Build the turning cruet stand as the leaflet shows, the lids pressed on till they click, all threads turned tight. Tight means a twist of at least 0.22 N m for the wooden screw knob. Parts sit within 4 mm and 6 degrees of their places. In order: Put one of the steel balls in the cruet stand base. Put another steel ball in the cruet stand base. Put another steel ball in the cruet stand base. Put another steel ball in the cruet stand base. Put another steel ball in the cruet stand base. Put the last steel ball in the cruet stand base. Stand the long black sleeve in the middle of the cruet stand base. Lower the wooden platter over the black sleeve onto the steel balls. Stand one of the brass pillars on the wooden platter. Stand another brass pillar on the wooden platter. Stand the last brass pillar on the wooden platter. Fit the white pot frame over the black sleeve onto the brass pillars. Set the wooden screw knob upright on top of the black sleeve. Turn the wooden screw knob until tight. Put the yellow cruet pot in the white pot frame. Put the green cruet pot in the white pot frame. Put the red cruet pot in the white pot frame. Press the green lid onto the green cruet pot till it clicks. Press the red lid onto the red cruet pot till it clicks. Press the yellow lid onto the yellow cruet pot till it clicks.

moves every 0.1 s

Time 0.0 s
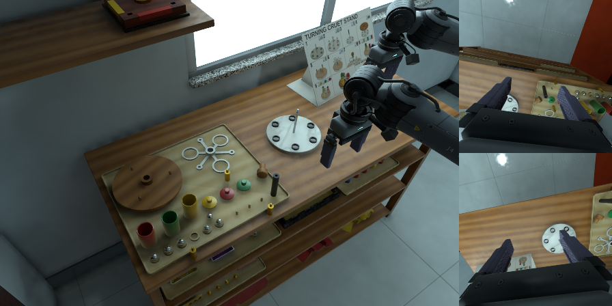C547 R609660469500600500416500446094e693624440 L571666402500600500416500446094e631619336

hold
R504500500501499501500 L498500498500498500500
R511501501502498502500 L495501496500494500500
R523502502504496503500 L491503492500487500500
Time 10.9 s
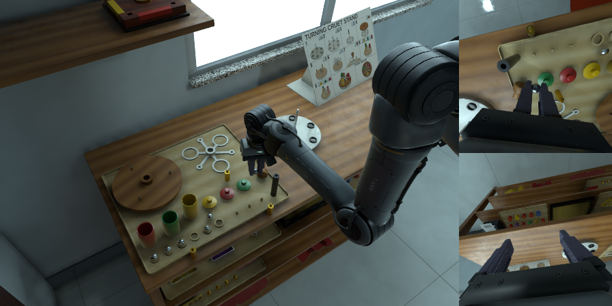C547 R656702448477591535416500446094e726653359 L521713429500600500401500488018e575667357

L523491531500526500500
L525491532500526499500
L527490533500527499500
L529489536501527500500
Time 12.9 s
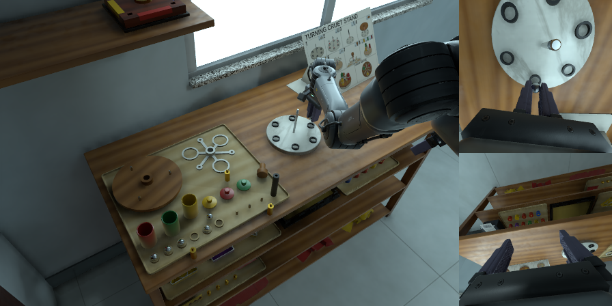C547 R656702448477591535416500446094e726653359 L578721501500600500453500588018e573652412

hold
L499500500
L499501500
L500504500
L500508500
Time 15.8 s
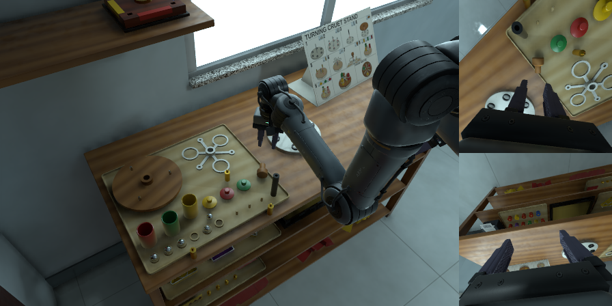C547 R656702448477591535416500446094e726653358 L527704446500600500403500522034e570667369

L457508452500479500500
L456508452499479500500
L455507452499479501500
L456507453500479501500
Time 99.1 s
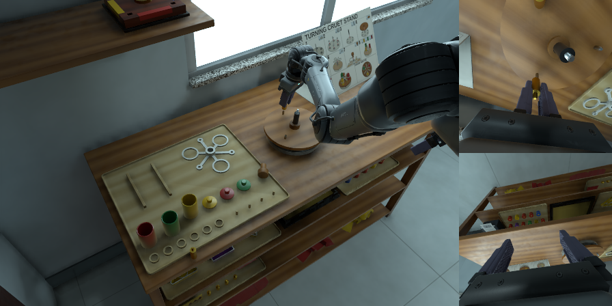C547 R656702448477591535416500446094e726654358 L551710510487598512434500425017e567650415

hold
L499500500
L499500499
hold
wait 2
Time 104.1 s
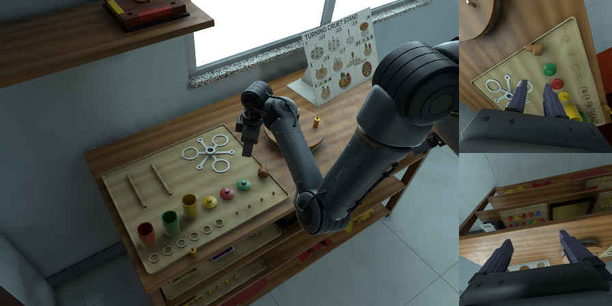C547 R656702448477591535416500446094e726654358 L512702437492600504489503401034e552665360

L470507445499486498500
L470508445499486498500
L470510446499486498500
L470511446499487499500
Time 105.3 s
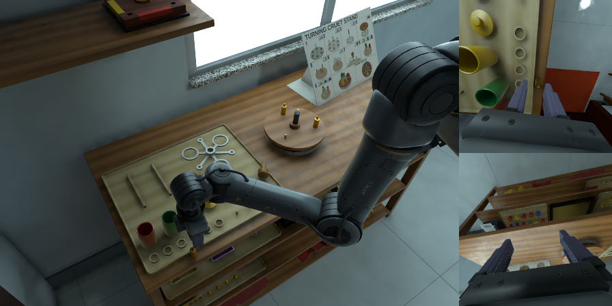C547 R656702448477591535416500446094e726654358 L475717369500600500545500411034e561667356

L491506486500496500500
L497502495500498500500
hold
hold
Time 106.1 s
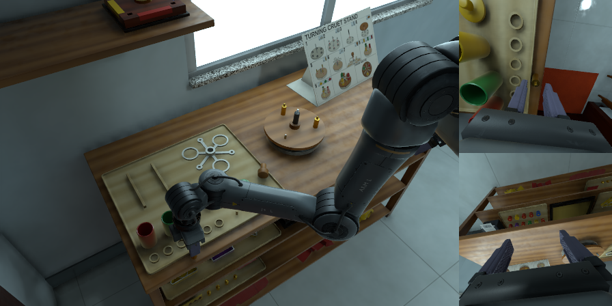C547 R656702448477591535416500446094e726654358 L474722366500600500547500412034e559667359

L500524500
L500521500
L500515500500501501466
L500508500
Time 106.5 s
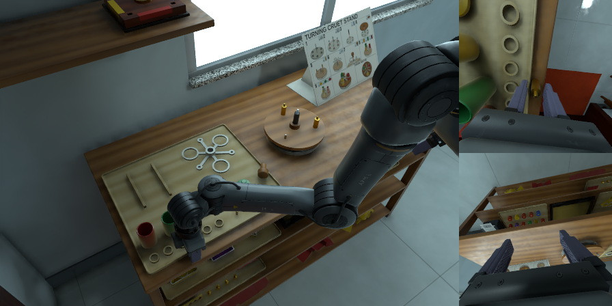C547 R656702448477591535416500446094e726654358 L474730366500600500547500412034e560667366

hold
L500500500
hold
hold
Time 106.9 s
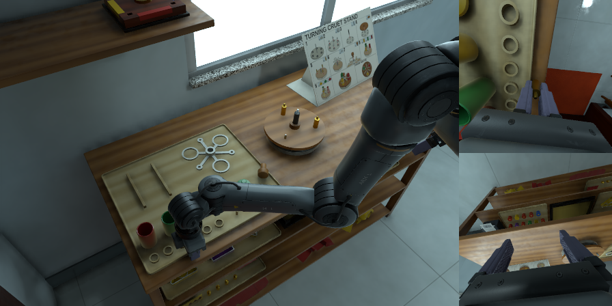C547 R656702448477591535416500446094e726654358 L474731367499600500547500412017e560667367

L500499500
L500493500
L500485500
L501476501
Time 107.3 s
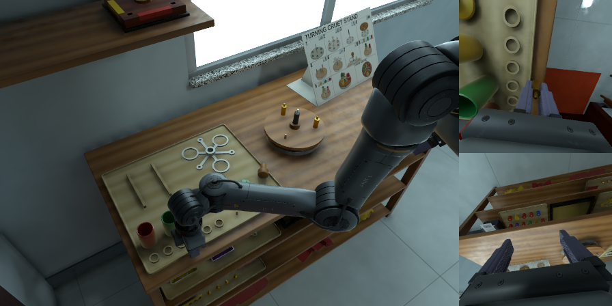C547 R656702448477591535416500446094e726654358 L474726367499600500547500412017e560667364

L504470506500502499500
L512476518500506499500
L521484530500511500500
L529487541500514500500e510499483
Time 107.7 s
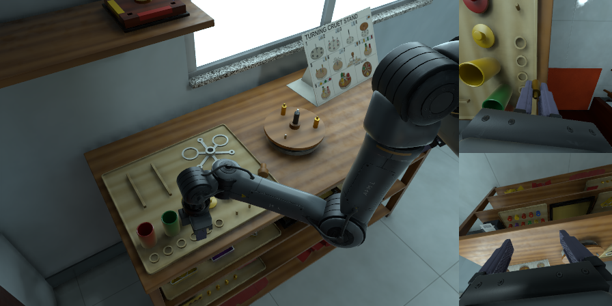C547 R656702448477591535416500446094e726654358 L481716377499600500536500407017e563667355

L533486547500516499500
L533486549500517499500
L534487549501518500500
L535489550501518500500
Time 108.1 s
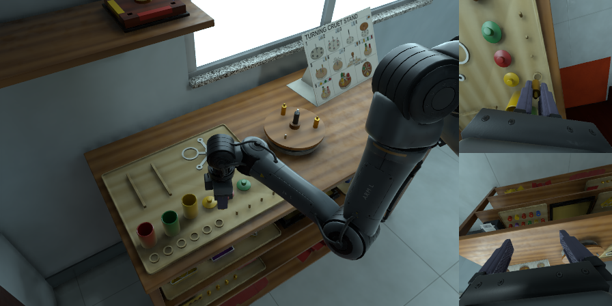C547 R656702448477591535416500446094e726653359 L496710398499600500510500400017e565666348

L535490551501517500500
L533491550500517499500
L533492550500518499500
L534494551501518500500
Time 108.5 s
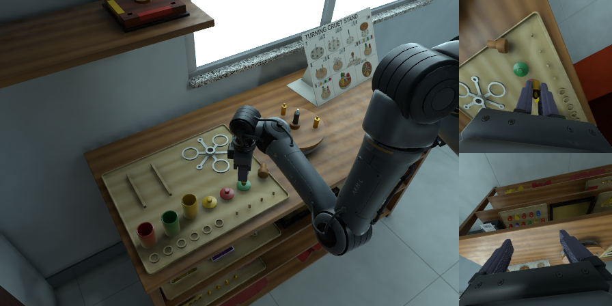C547 R656702448477591535416500446094e726653359 L512707421500600499482499402017e561666350

L535495552501518500500
L535497552501518500500
L534498551501518500500
L534500551500518500500
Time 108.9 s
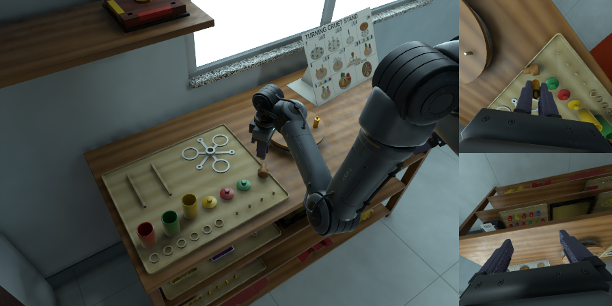C547 R656702448477591535416500446094e726653359 L528706443500600500456499410017e558666360

L534502552500517500500
L534503552501517499500
L534504550501518499500
L531505545501516500500
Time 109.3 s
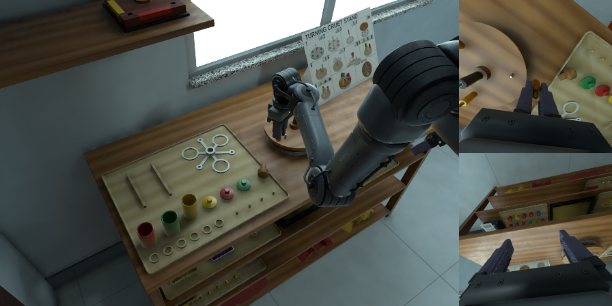C547 R656702448477591535416500446094e726653359 L543708466500600500434500425017e560665378

L526505538501513500500
L517506526500509500500
L509506514500505500500
L503504505
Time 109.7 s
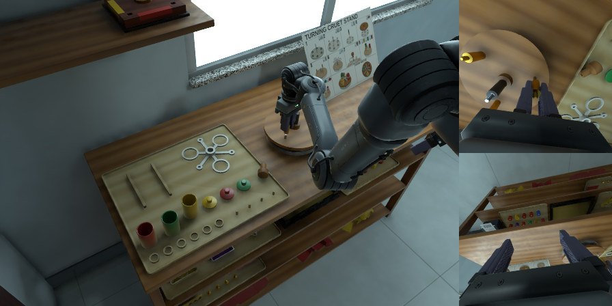C547 R656702448477591535416500446094e726653359 L549710476500600500425500434017e564663388

hold
hold
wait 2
L500502500501500500500
L500505500
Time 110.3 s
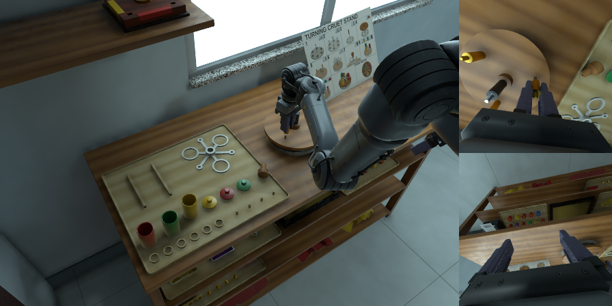C547 R656702448477591535416500446094e726653358 L549711476500600500425500433017e564664388

L501506500501500500500
L500505500
L500505500
L500505500
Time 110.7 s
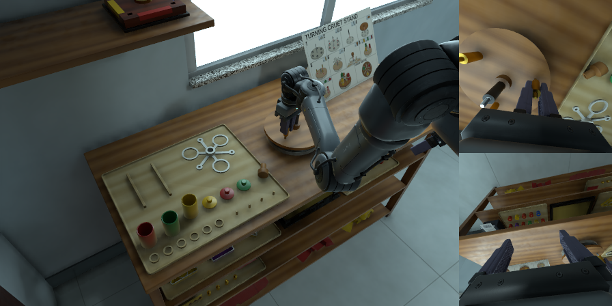C547 R656702448477591535416500446094e726653359 L549714476500600501425501433017e565664388

L500505500
L500505500
L500506500
L500506500
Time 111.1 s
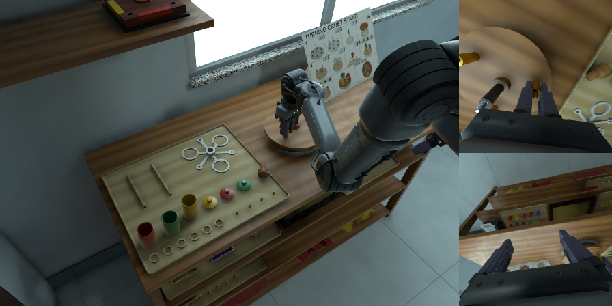C547 R656702448477591535416500446094e726653359 L549716476500600501425501433017e566664388

L500505500
L500505500
L500504500
hold
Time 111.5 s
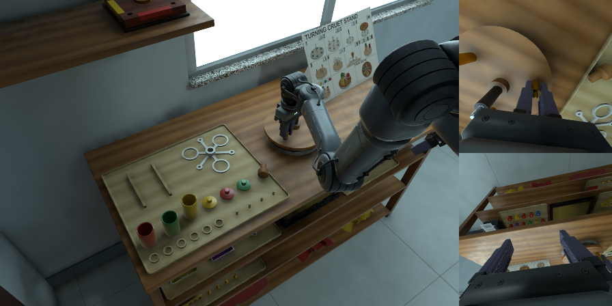C547 R656702448477591535416500446094e726653359 L549718476500600501425501433017e567664388

hold
L500501500500500500512
hold
hold
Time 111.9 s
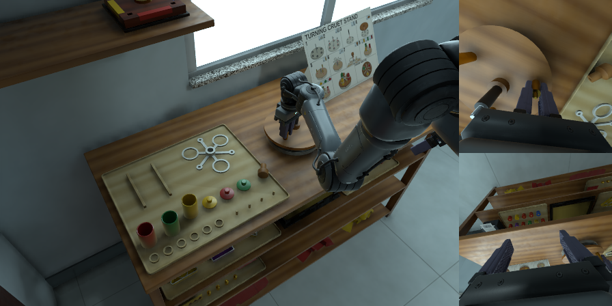C547 R656702448477591535416500446094e726653359 L549718476500600501425501433017e567664388

hold
hold
hold
hold
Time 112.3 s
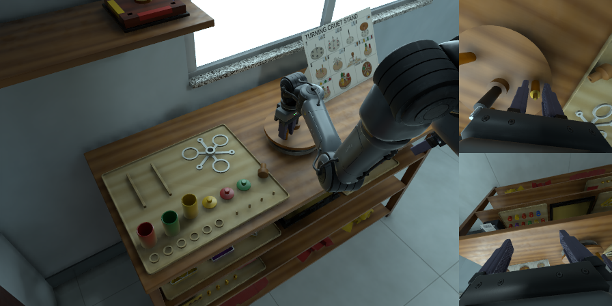C547 R656702448477591535416500446094e726653358 L549718476500600501425501433029e567664388

L500496500
L500490500
L499480500
L498470500
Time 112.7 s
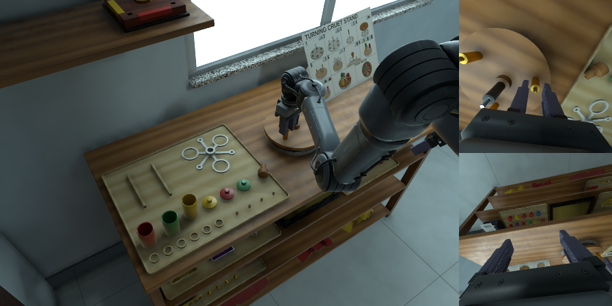C547 R656702448477591535416500446094e726653358 L549712476500600501425501433029e565664388

L491472499
L480483497500499500512
L467495495499497500500
L455503494499496500523
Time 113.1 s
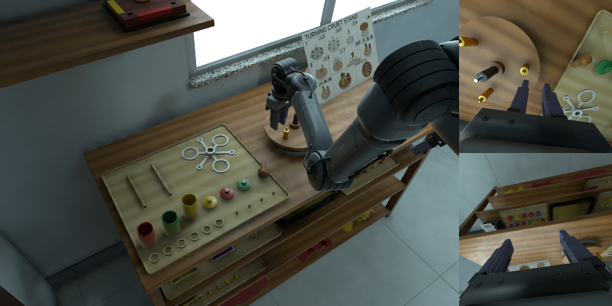C547 R656702448477591535416500446094e726653358 L538706474500600501427501431029e561663388

L447508494500496500500
L444511493500496500500
L443512493500496500500
L443514493500496500500
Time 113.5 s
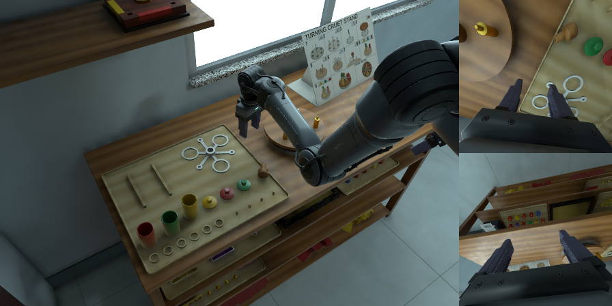C547 R656702448477591535416500446094e726653358 L513711471501600501432501427052e556661392

L444517493499496501500
L444519492499496501500
L448519493500497501500
L455518495500497500500
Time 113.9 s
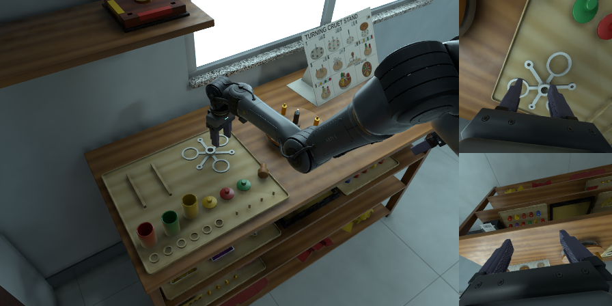C547 R656702448477591535416500446094e726653358 L489719468500600500436500423052e548656399

L467514496500497500500
L479509497
L489505498
hold
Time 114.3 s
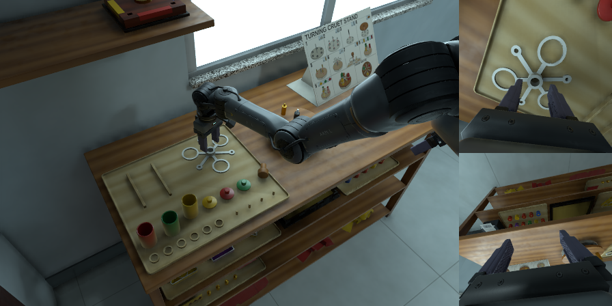C547 R656702448477591535416500446094e726653359 L481723466501600500438500422052e542652403

hold
hold
hold
hold
L500504501
